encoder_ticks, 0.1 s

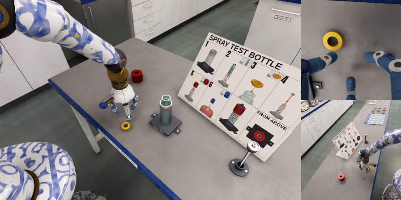R joints -15 31 7 109 -5 40 -55, 476 151 33, 0 0 -100, 17 98 0, 54, tips 0 -35 147, 30 17 147, -30 18 147. Torso joints 498. Base. Camera 346 -340 593, 32 63 -71, 87 -49 -4
1880,2402,2123,3285,1986,2505,1417,54,0,-35,147,30,17,147,-30,18,147,498,0,0,2048

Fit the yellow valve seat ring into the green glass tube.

1911,2352,2117,3346,1996,2494,1410,50,0,-32,147,27,16,147,-27,16,147,498,0,0,2048
